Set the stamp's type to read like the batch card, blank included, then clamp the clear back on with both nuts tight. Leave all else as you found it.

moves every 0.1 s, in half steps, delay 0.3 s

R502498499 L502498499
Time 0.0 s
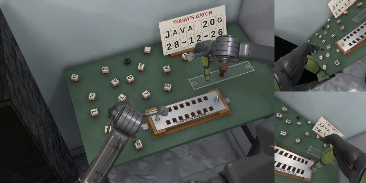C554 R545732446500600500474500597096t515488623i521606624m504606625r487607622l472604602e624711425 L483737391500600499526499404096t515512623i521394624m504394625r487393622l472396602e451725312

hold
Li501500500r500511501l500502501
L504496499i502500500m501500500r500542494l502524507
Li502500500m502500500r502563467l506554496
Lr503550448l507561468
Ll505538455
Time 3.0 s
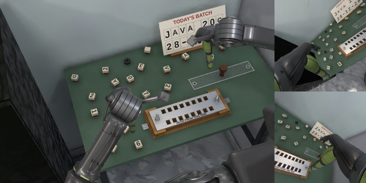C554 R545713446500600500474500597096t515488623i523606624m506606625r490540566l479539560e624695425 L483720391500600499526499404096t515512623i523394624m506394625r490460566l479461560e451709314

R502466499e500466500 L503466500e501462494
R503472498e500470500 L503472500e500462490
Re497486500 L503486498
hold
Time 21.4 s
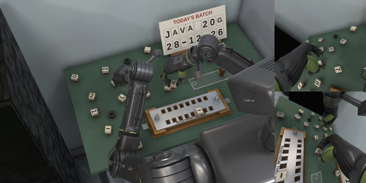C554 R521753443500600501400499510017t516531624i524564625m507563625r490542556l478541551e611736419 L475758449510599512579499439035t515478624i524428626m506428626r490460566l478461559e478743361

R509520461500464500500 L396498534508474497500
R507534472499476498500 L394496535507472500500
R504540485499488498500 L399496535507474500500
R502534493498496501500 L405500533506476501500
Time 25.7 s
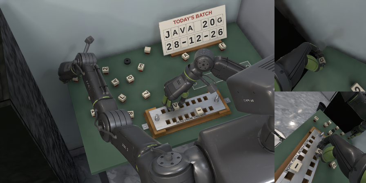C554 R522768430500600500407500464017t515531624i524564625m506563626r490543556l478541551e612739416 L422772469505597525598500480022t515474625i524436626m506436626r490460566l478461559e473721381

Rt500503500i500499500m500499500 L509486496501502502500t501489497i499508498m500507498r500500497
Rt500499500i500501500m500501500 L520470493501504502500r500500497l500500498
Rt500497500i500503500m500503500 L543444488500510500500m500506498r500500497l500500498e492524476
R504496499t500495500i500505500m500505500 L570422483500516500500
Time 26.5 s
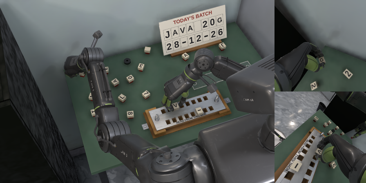C554 R522767430500600500407500464026t515526625i524568625m506567626r490543556l478541551e612739415 L433760467507597525596501471020t515472624i524437625m506436625r490460559l479460554e472728375

R523470592499554506500r500500504l500500503 L609498477498524501500r499499499l500499498
R525488605500562507500l500500502 L609500477497526500500e519530481
R528498609502564506500r500500502l500500502 L608498475499526498500e520526483
R527498607503564508500 L605498475500524500500r500498499e524524485
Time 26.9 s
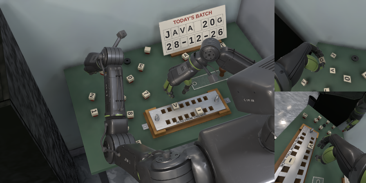C554 R525759445497600500400497492034t515523624i524572625m506571625r490540564l479539557e615736418 L459753461511597523588501453020t515472624i524437625m506436625r490459557l478459552e477738368

R528498609505566506500 L607498476500524500500
R528500609505566506500 L605500475499524498500e514512492
R524498607506564505500 L605498475499524498500e504506495
R522502601508560504500 L605498475500524500500e507504500
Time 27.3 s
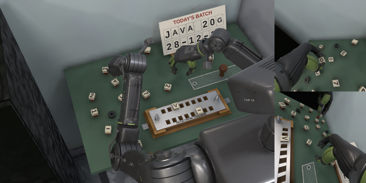C554 R530759466492600502406492534035t515522624i524572625m506572625r490540566l479539559e617736419 L480753456515597521579501439020t515472624i524437625m506436625r490458556l478458551e481742365

R516510575507546502500 L605500475500524500500e504500505
R512520551504532502500 L605498475499524498500e507496510
R506524525503516500500 L604498476499524498500e505492516
R502524506503506500500 L607498476500524500500e501484522
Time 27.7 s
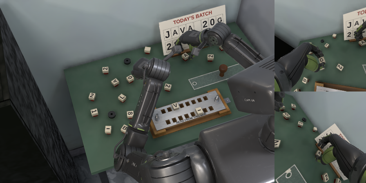C554 R536760491491599509434487574035t515522624i524572625m506572625r490540566l479539559e613734420 L506753450519597517565501424020t515472624i524437625m506436625r490457556l478458551e483745364

R499516498 L604498476500524500500e495476531
L604498476500524500500e505478534
L601502475499524498500e526492525
L595508477499522498500e539502516
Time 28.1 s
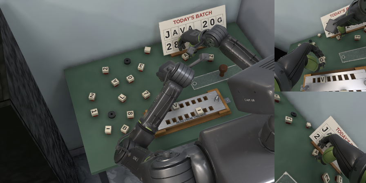C554 R537765495491599511441486579035t515522624i524572625m506572625r490540566l479539559e611735419 L530753445522597513550501413020t515472624i524437625m506436625r490457556l478458551e484742369

R500498497 L575524480500518500500
L551538485500512500500
L524540492
L508536497
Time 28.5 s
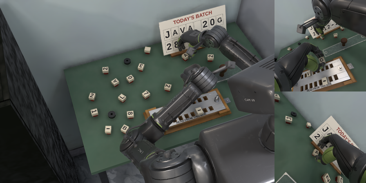C554 R536765495491599511440486579035t515522624i524572625m506572625r490540566l479539559e611735419 L548755441524597509537500407020t515472624i524437625m506436625r490457556l478458551e489741372

L499520498
L499506498
hold
hold
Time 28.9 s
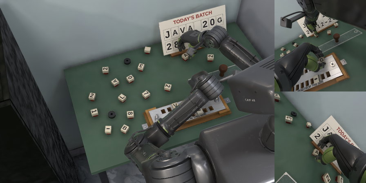C554 R537765495491599511440486579035t515522624i524572625m506572625r490540566l479539559e611735419 L553763440524597508533500406020t515472624i524437625m507436625r490457556l478458551e492744370

hold
L498498497
R498498497 L496498498
L496498498
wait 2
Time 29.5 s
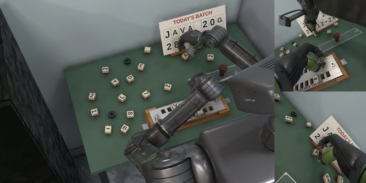C554 R536765495491599511440486579035t515522624i524572625m506572625r490540566l479539559e611735419 L553764440524597508533500406020t515472624i524437625m507436625r490457556l478458551e492744369

R500496497
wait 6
R499502498 L499500498503506498500
R499506498500498500500 L499502498505510496500
R499510498 L499508498
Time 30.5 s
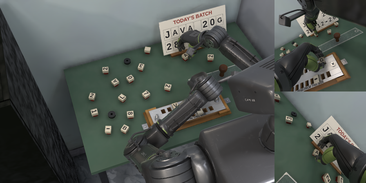C554 R536765495491599511440486579035t515522624i524572625m506572625r490540566l479539559e611735419 L553764440524597508533500406020t515472624i524437625m507436625r490457556l478458551e492744369

R499512498 L499512498
R499514498 L499516498t500488497i500505499m499506498
R500512497t500504500i500495500m500495500 L499518498
R500508497 L498520497
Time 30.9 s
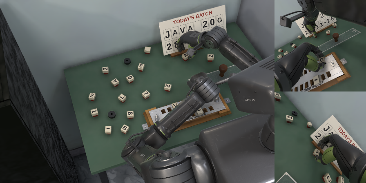C554 R536766495491599511440486578035t515522624i524572625m506572625r490540566l479539559e611735419 L553765440526596509529501404020t515472624i524437625m507436625r490457556l478458551e490745368

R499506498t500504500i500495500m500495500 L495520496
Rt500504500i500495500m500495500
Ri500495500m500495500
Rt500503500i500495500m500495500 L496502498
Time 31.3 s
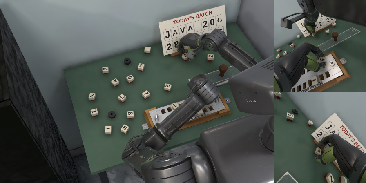C554 R536769495491599511440486578029t515525624i524569625m506568625r490540566l479539559e610736418 L554767440526596510529502404020t516472624i525437625m506437625r490457556l478458551e490745367

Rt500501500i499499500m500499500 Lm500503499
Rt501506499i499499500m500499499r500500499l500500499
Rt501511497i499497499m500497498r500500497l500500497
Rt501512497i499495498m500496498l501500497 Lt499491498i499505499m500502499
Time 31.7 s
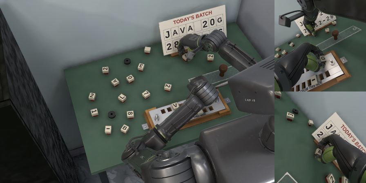C554 R536770495491599511440486578022t515526624i524564626m506564626r490540566l479539559e610736418 L553769440526596509529501404019t516472624i525436626m506438625r490457556l478458551e490746366

R499492498t501512497i499493498m500494498r500500497 Lt500497500i500502500m500501500
R499488498r500500497l501501498 Lt500501500i500499500m500499500
R500478500l500500498 Lt500503500i500497500m500497500
R500470500r500500497l500500498 L498498497t499505500i500495500m500495500
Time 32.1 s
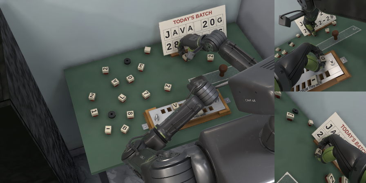C554 R536770495491599511440486579021t515528624i524564625m506564625r490540563l479539557e610736418 L553769440526596509529501404020t516472624i525436626m506438625r490457556l478458551e490746366

R499464498l500500498 L498486497500502500500t499505500i499494500m500493500r500502504l500501504
R499466496r500501497l500501498 L494472492501506502500t499502500r500501503l500501503
R498464491 L479452481500516503500i499498499r500502507l501502506e462480508
R497464480500502500500 L459442468499528506500m501498500l500501503e437470502
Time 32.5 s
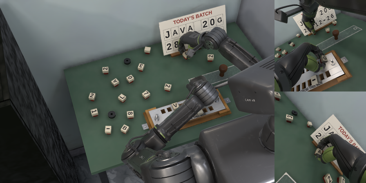C554 R536765495491599511440486578020t515528624i524564625m506563625r490540560l479540554e610735419 L553769440526596509529501404028t516476624i525432626m506434625r490457556l478458551e489746366

R491466454500508500500t500511497r499501498l500501498 L438458453499542508500r500500504l500500503e412468478
R490468428500512500500 L423480442499552508500r500500502l500500502e394464454
R486474406502512499500 L418492439499554508500r500500502
R486480396502514499500e504526475 L419494438500556510500
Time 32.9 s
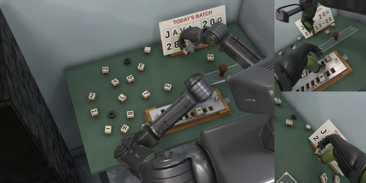C554 R536759493491599511440486579020t515528624i524564625m506563625r491541558l479541553e611734420 L548761436524597506518502402033t515477624i524429625m506430625r490460563l478461556e482742367

R484488390500516500500e503520478 L418496436502556509500r500500501l501500501
R487496391498516501500e497520475 L419498438502556509500
R487498391497516500500e493514483 L419498438504556509500
R484500390499516498500e484514482 L419496438506556508500
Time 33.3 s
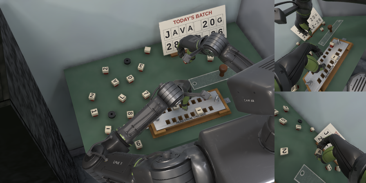C554 R533753472492599513449485585020t515528624i524564625m506563625r490542556l478542551e613741413 L528758421516599496472501404033t515477624i524429625m507429625r490459565l478461558e454730350

R486500393500516500500e473520473 L421498436506556508500
R487504398500516500500 L421498436506556508500
R489518421499512498500 L423500440506556508500
R494530445499508498500 L427502442508552507500
